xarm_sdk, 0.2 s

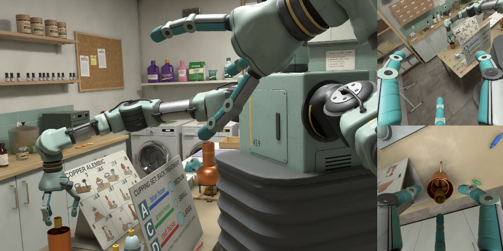R 577 -500 146, 0 0 -100, 100 -2 0, 83, tips 0 -50 146, 42 24 147, -43 24 147. L 373 262 570, 40 -82 -40, -86 -48 14, 142, tips 0 82 147, 71 -41 147, -71 -41 147. Base. Camera 575 742 569, -35 -93 -13, -93 35 -4
right.set_servo_cartesian([577.4, -500.5, 146.1, -179.9, 0.2, 88.7])
right.set_gripper_position(496)
right.move_thumb(0.0, -50.3, 146.3)
right.move_index(42.5, 24.4, 146.7)
right.move_middle(-42.5, 24.5, 146.5)
left.set_servo_cartesian([373.0, 262.4, 569.7, 161.4, -64.8, -43.8])
left.set_gripper_position(850)
left.move_thumb(0.0, 82.0, 146.6)
left.move_index(71.1, -41.1, 146.5)
left.move_middle(-71.1, -41.0, 146.5)
base.move(0.0, 0.0, 0.0)

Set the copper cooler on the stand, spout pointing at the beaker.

right.set_servo_cartesian([577.2, -500.4, 118.0, -180.2, -0.2, 89.1])
right.set_gripper_position(513)
right.move_thumb(0.0, -51.3, 146.7)
right.move_index(43.9, 25.3, 147.0)
right.move_middle(-43.9, 25.4, 146.8)
left.set_servo_cartesian([373.0, 262.3, 569.7, 161.4, -64.8, -43.7])
base.move(0.0, 0.1, 0.0)
